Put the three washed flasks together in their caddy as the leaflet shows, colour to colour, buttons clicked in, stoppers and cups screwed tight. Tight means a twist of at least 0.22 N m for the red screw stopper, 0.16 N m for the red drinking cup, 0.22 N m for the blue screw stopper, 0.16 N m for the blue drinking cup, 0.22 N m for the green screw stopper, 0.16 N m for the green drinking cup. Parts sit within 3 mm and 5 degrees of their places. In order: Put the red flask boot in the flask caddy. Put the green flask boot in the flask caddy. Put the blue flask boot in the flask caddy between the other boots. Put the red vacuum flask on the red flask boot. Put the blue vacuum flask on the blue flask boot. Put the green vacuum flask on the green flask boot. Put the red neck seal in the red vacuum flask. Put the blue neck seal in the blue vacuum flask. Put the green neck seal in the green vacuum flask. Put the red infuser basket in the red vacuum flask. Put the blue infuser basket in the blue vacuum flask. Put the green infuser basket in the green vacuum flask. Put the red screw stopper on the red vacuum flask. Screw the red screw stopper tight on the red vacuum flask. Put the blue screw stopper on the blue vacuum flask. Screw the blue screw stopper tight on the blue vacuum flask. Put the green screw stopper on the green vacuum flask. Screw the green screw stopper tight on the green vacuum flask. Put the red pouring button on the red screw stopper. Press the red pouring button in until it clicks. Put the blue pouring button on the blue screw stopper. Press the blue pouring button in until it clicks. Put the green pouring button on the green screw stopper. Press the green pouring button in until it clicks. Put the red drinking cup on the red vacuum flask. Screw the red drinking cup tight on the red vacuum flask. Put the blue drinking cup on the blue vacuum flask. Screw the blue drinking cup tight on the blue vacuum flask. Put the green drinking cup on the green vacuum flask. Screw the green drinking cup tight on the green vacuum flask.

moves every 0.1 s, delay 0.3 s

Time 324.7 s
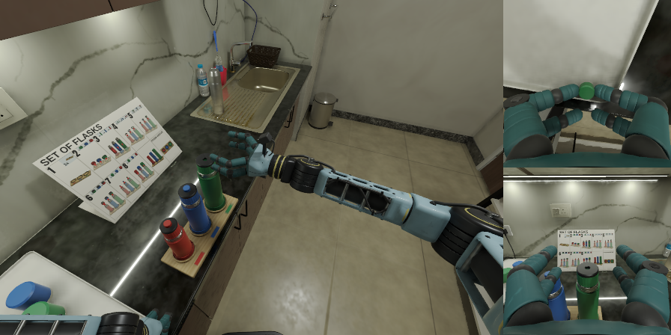C547 R483593352408500539539500592082t519451631i519549631m481548631r481451631e596584287 L440674256500600500518500598017t519516609i519483610m481489609r481511609e379573249

L501496499m500505500r500495500
L501492499t500499500i500502499m500501499r500499499
L500489499t500497498i500505497m500502497r500498497
L500488499t500498499i500504498m500501498r500499497
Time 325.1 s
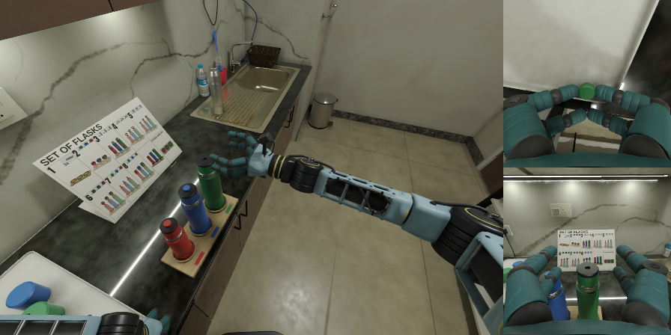C547 R483593352408500539539500592082t519451631i519549631m481548631r481451631e596584286 L440673256500600500518500598017t519516609i519483609m481493609r481507610e379573249

L500487499t500498499r500498498
L501487500
L501491500
hold
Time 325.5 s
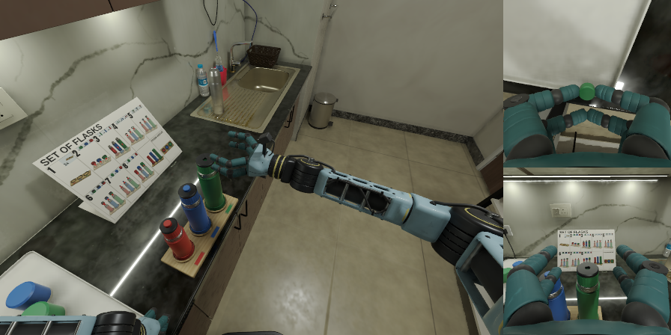C547 R483593352408500539539500592082t519451631i519549631m481548631r481451631e596584287 L440669256500600500518500598015t519516609i519484609m481493608r481507608e378571247

hold
hold
L505498507t500498499
L510496517
L518491531
